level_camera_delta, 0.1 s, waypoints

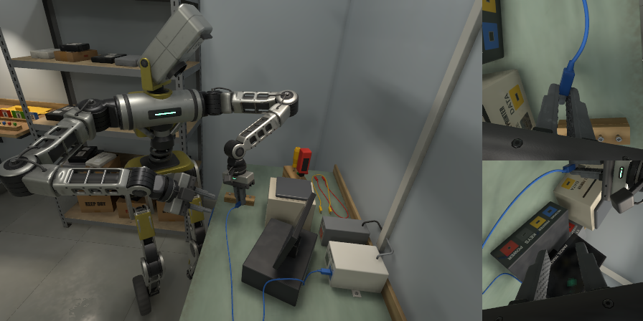R -72 486 630, 77 54 34, 20 -71 68, 33. L 32 604 804, 15 98 -10, -82 19 55, 11. Base. Camera 697, 3 47 88, 100 -5 0

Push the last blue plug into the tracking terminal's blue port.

R502500502500500501500 L500480490494523492489 B500500500
